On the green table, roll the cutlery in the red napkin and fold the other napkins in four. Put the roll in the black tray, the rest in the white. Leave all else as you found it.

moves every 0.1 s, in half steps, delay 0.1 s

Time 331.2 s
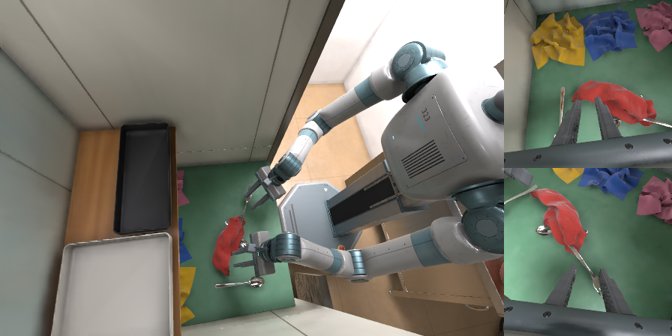C565 R525753322455584470446501584046e602723407 L511738265449586493486500599030e618722259

R492508489496482509500
R492510491
R494512493
R495516495
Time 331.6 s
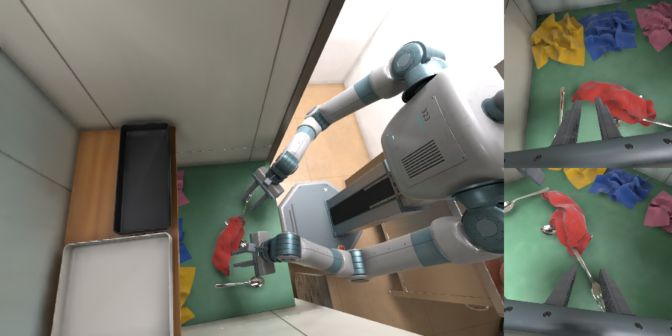C565 R523755320454581464438500579046e601722412 L511738265449586493486500599030e618722259

R495516495
R495516497
R495516497
R497514495
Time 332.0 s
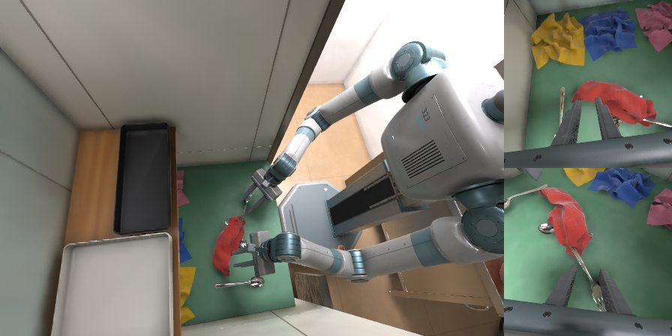C565 R522758319454581464438500579046e602722411 L511738265449586493486500599030e618722259

R499510496
hold
hold
hold
R500498502500500500488
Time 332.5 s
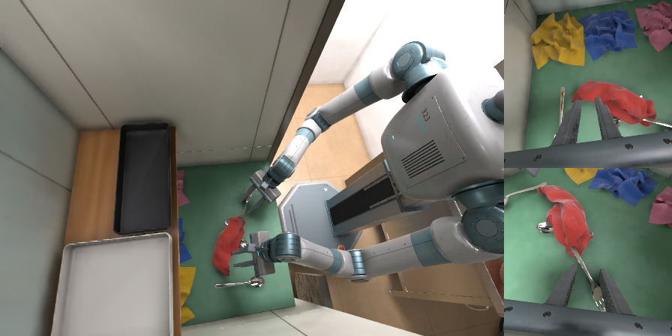C565 R521760319454581464438500579046e602722410 L511738265449586493486500599030e618722259

hold
hold
hold
R502498500500500500488
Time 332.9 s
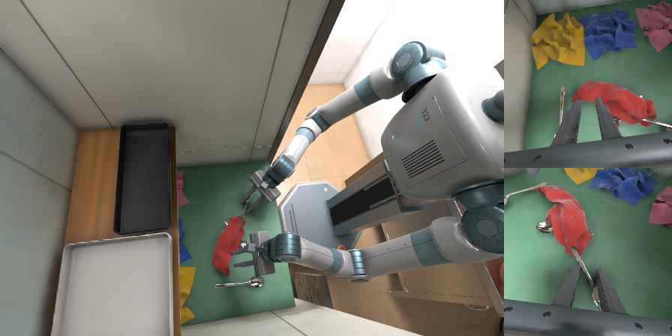C565 R521760319454581464438500579034e602722410 L511738265449586493486500599030e618722259

hold
hold
hold
R502498500500500500488
hold
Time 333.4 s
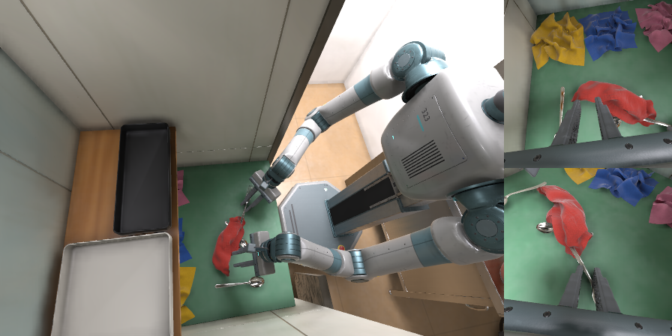C565 R521760319454581464438500579022e602722410 L511738265449586493486500599030e618722259

hold
hold
R502498502500500500490
hold
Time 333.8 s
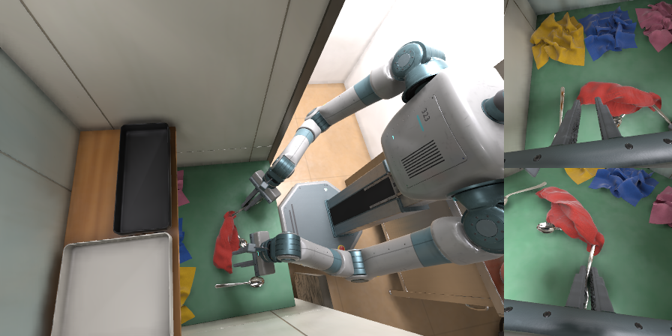C565 R521760318454581464438500579010e602722410 L511738265449586493486500599030e618722259

hold
hold
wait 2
R501496496498500502500 L501500514501492496500
R502496491497500505500 L498504527504482489500
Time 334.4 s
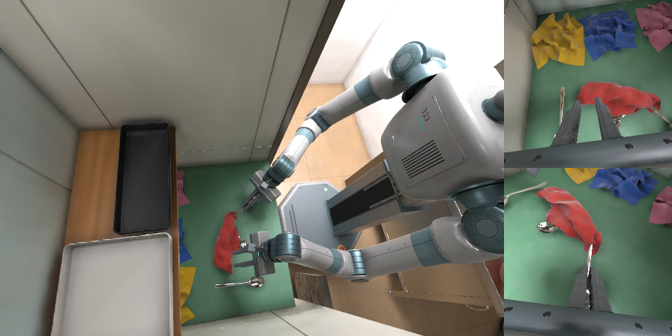C565 R521760319454581464438500579006e602722410 L511738265449586493486500599030e618722259

R506494489495500505500 L495508536505476485500
R506494489495500505500 L495510536507476484500
R506496489495500507500 L495508536507476484500
R506496489495500507500 L496508538507476484497
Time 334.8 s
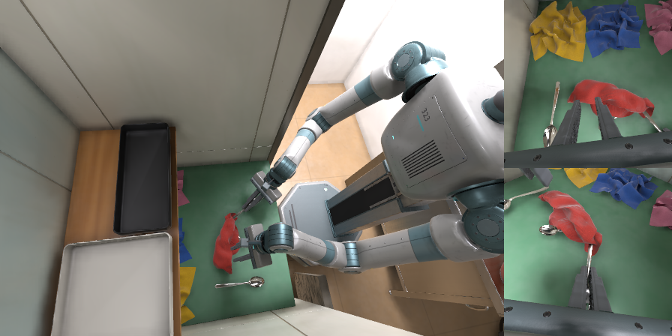C565 R522759317452579462438500579006e603723410 L510740270457590490474499597030e612721266

R506496489495500507500 L496508538505476485500
R506496489495500505500 L498510537505476485500
R505496487495500505500 L495508536507476486500
R505496487495500505500 L495508536507476486500
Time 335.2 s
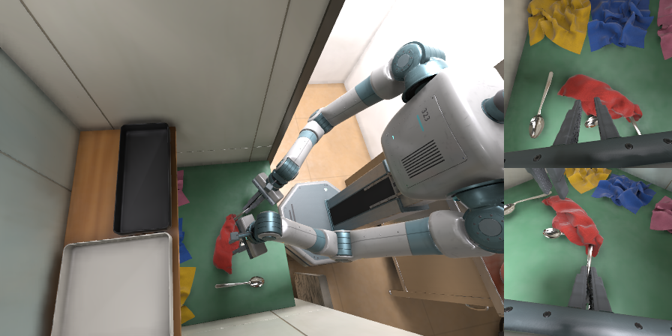C565 R522759315449576460438500579006e606723409 L509742277468594488459498591027e605718276

R505496487495500505500 L496508538507476486500
R505496487495500505500 L498508537505476485500
R506496489495500505500 L498508537505476485500
R506496489495500507500 L497506535505476487500
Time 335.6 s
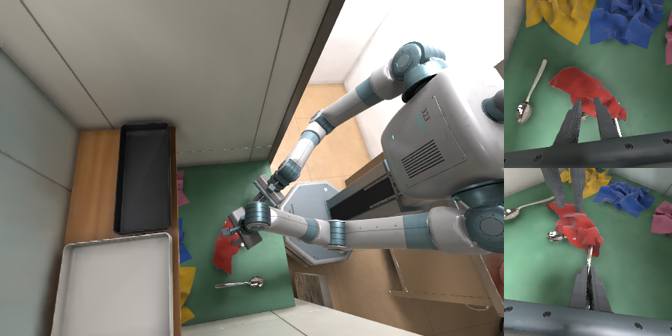C565 R523758312447574458438500579006e608724409 L508744284479597488446499584027e599714284

L499504523504484491500
R503498495 L501500512
hold
hold
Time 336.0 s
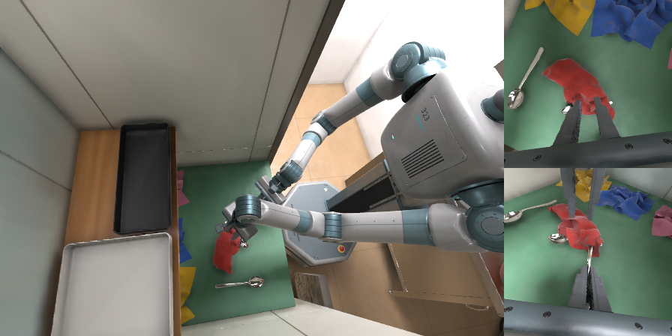C565 R523758311445571457438500579006e610725408 L507745288487598488437501577027e594711290

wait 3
R502498498 L502498498
L501498496
hold
hold
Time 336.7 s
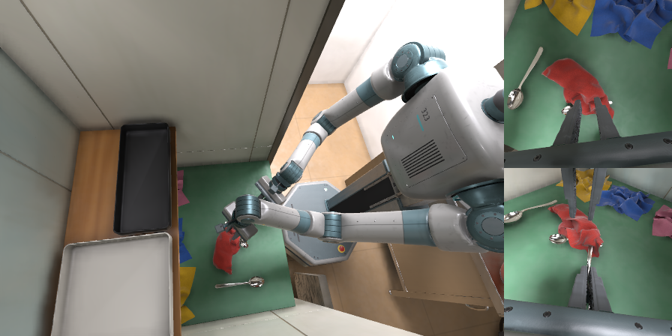C565 R523758311445571457438500579006e610725408 L507745288487598488437501578027e594711289

hold
R504494501498500500500 L506498509502500500500e499498496
R507490505498500502500 L512498516
R509488506 L515498523502500498500
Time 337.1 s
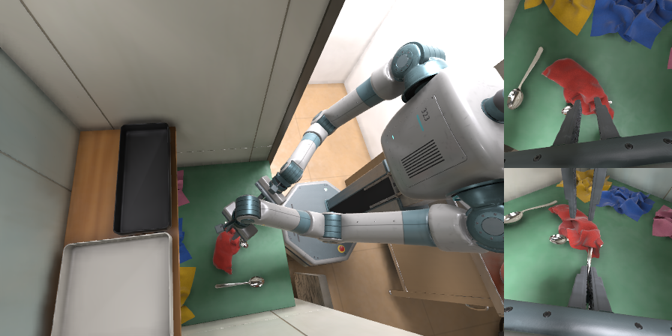C565 R524758311445571456438500579006e610725408 L507745289487599489437501578027e594711289

R512486508498500502500 L516498525
R510486508496500503500 L514496528502500498500
R510486508 L514496526502500498503e500500502
R510486508498500502500 L514496526e499502494
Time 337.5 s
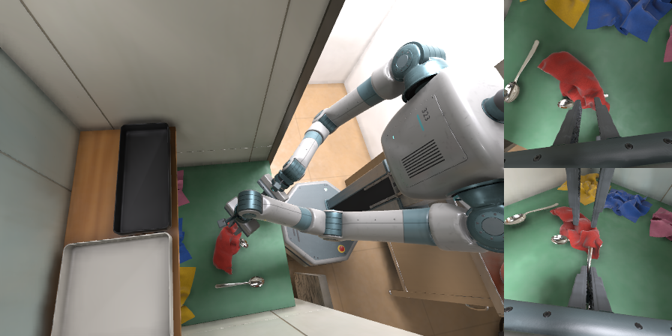C565 R525756312444569455438500579006e612725410 L510745294488599489437501578028e595711291

R509486506499500504500 L515498523e500502490
R509486506 L515498523502500500500e501502494
R509488506496500503500 L515498523e499500494
R509490504 L510498516
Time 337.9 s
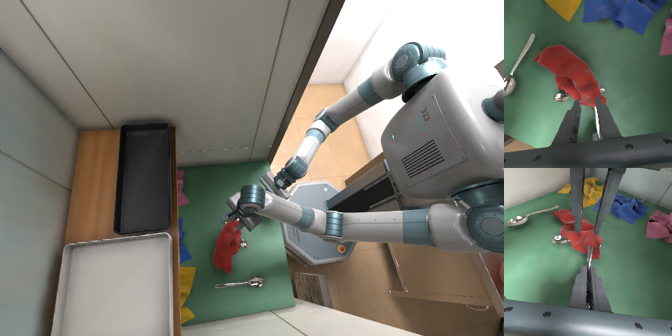C565 R527753314442568455438500579006e613725412 L512744298489599490437501578030e596712290

L506498507502500498500
hold
hold
hold
